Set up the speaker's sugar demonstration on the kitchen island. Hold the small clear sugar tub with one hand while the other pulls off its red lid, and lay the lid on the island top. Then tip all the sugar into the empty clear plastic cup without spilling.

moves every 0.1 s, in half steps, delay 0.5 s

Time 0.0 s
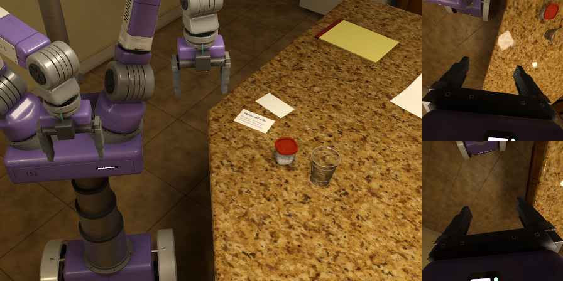C544 R432683429500600500599500512094e372622474 L498666463500600500599500512094e467620530

hold
L500502500
L502504499501498502500
L501506497502494504500
L503508497502492505500
L504516494504490509500
L507524490505484515500
L510534489506476519500
L516542486509468525500
L522550486509462531500
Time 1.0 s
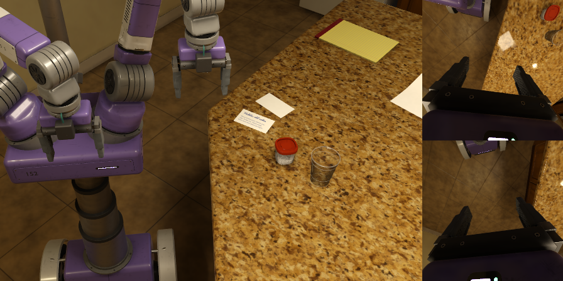C544 R432683429500600500599500512094e372622474 L498667463498600501599502515094e468620529

L527560486508454533500
L535566489507448536500
L542568492508444538500
L549570496509440540500
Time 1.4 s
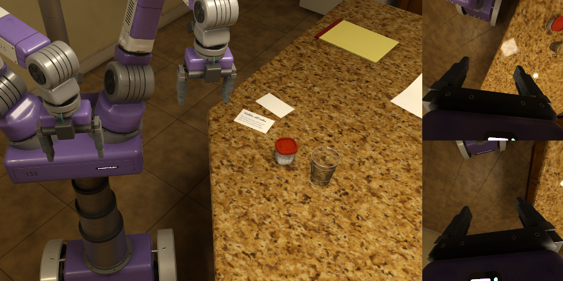C544 R432683429500600500599500512094e372622474 L500672461488599503596511527094e471620524

L552572503508438538500
L557570510507438536500
L560570517505438535500
L564570526504438533500
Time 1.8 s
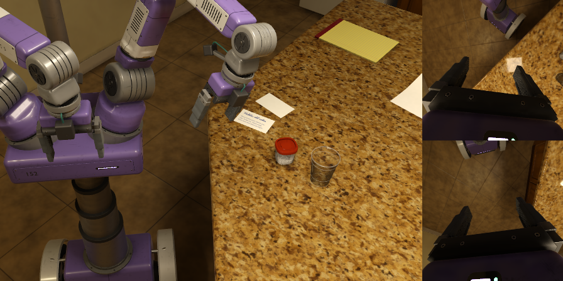C544 R432683428500600500599500512094e372622474 L506685458461592501575531558094e479622513

L567570533504436533500
L569570542503436531500
L569570552502436530500
L567566562500436530500
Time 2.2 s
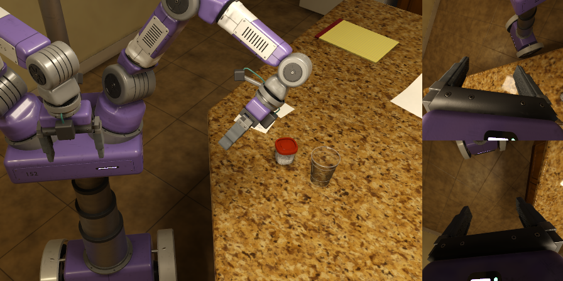C544 R432683428500600500599500512094e372622474 L517701459439577483529542586094e491629503

L564566570500438529500
L560564576501440526500
L556562582500442524500
L550560587497442523500
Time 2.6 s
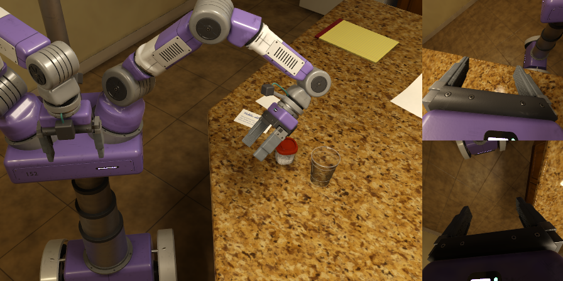C544 R432683428500600500599500512094e372622474 L532716466436562453474539588094e506641500

L543558592496444521500
L539554597497446519500
L533552599497448519500
L524548597497452517500
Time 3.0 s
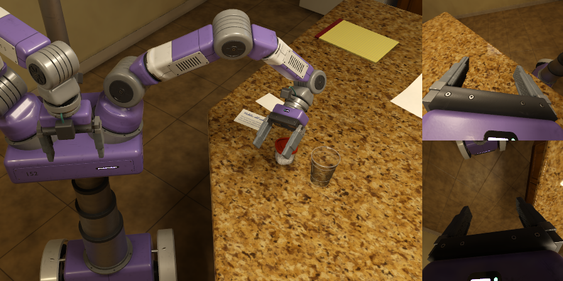C544 R432683429500600500599500512094e372622474 L547731481453549426428528564094e518656507

L518542589497456512500
L511534574498464510500
L506526558497474508500
L505516540498482505500
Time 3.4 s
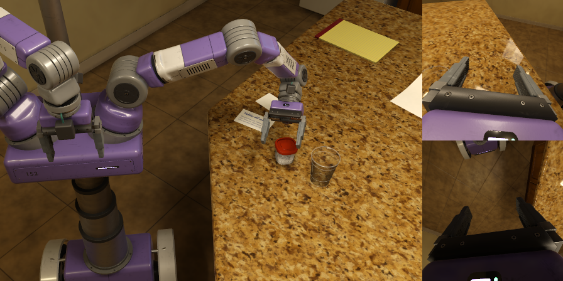C544 R432683429500600500599500512094e372622474 L557744502481541411405514527094e524670520

L502508523499490503500
L499506513501494502500
L500506511501494502500
L501504508
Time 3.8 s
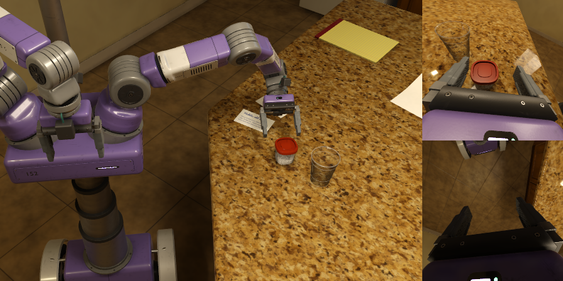C544 R432683429500600500599500512094e372622474 L561753522507538408400504494094e524679533

hold
hold
hold
L501504497
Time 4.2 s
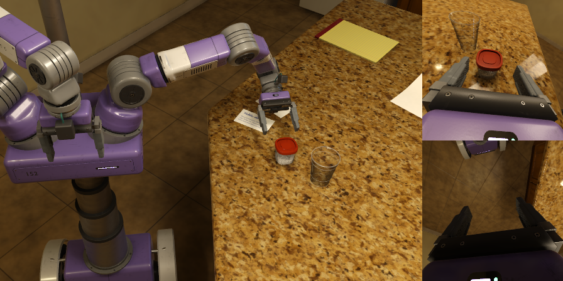C544 R432683429500600500599500512094e372622474 L562756529516538409401500483094e524682538

L501512493
L504524485500498500500
L508534479
L509544467498498501500
L511550460500498500500
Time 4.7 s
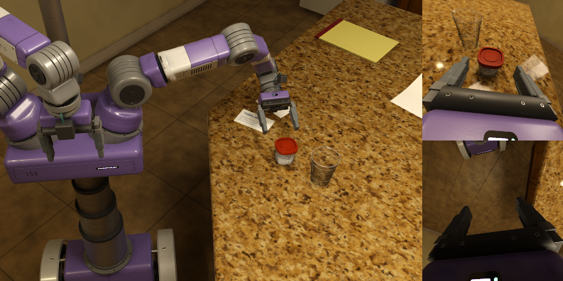C544 R432683429500600500599500512094e372622474 L562757529516538409402500482094e524682538

L509544461
L510530463500498500500
L507522466
L507516471
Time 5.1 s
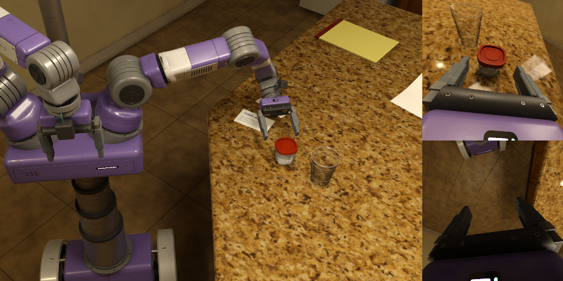C544 R432683429500600500599500512094e372622474 L563762526517538409402500482094e524685537

L503508483
L500502496
L500500500
L500500500500500500460
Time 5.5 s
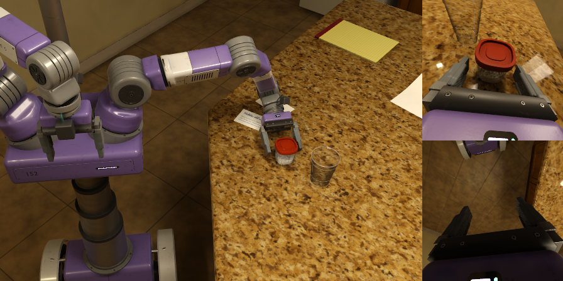C544 R432683429500600500599500512094e372622474 L565771517518537409402500480094e526691533

L500500500500500500460
L500500500500500500460
hold
hold
hold
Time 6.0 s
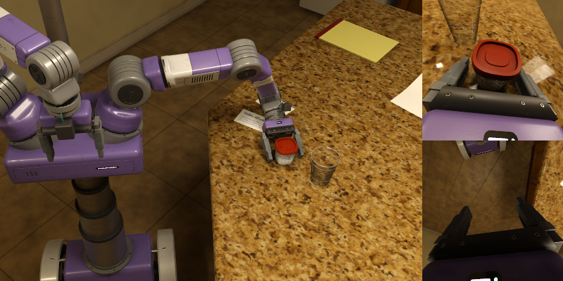C544 R432683429500600500599500512094e372622474 L566773514519537409402500480094e526691532

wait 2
L500500500500500500460
L500500500500500500460
L500500500500500500490
L500500500500500500490
L500500500500500500490
hold
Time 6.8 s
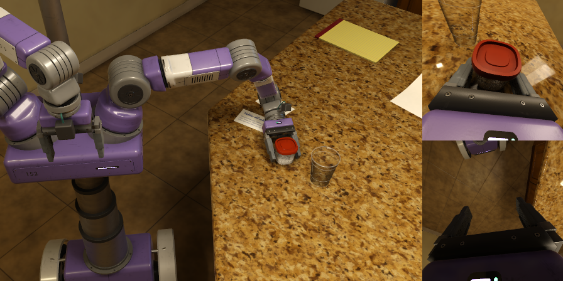C544 R432683429500600500599500512094e372622474 L566773514519537409402500480067e526691532

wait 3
R507502501502502499500 L499480498
R516504502503504497500 L496456495500502500500
R530506504506510495500 L489434485500508500500
R545508508510516493500 L480420474500514500500e495434469
R567514514515520489500 L470412463500520500500
R588518515519526485500 L461412452500526500500
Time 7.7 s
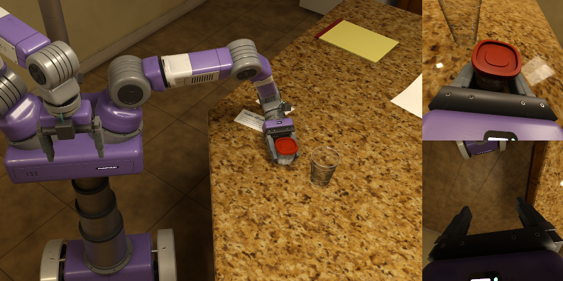C544 R432683429500600500599500512094e372622474 L566772514519537409402500480064e526691532

R603522520523532483500 L448424438498534501500
R614522524526534484500 L439444427498540501500
R620522528527534486500 L433476418500544500500
R620524529527534486500 L429498414500546500500
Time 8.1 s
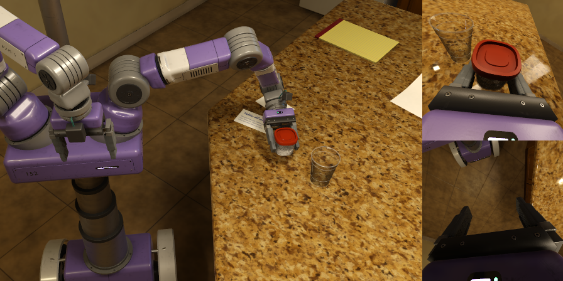C544 R440684430505600506600495503094e376623472 L562757510512538408401500487064e526679528

R619524532528534485500 L428490412500546500500
R617524536529534487500 L428472416500546500500
R612524540530532489500 L432456421500544500500
R613524546528530490500 L436448426500540500500
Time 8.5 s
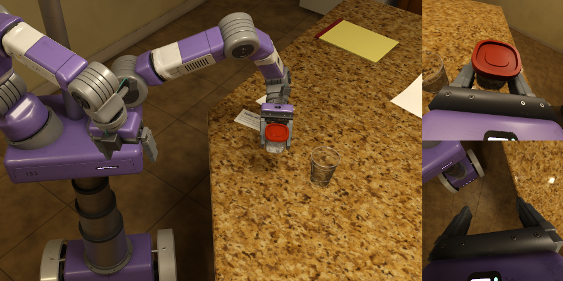C544 R464689435520596521596486477094e389629466 L550742495488538408401500513064e522664519

R608526550529526491500 L444448433500536500500
R598526553529524491500 L452454442498532501500
R580522547525520493500 L462464454499526503500
R562516540520514495500 L472474467500518500500
